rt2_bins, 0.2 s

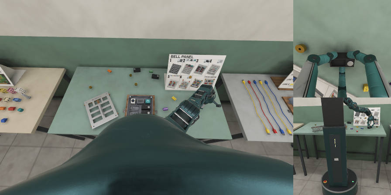R 398 -475 882, 0 0 -100, -7 100 0, 35, tips 0 -24 152, 21 12 152, -26 15 155. Base. Head -7 62. Camera 94 -7 1664, 47 -5 -88, -12 -99 0

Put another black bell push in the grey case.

0 129 127 142 129 129 125 220 128 128 128 128 128 128 128 128 128 128 128 128 128 128
